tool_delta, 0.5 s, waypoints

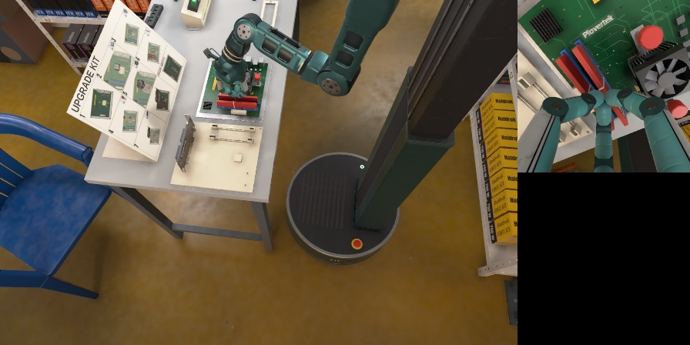R -150 901 696, 0 100 0, 93 0 36, 4, tips 0 -9 153, 9 5 152, -10 6 153. Base. Camera 968, -8 91 41, 100 9 0

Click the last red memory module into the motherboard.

R501500501500500500496t500508498i493495498m508495497 B500500500
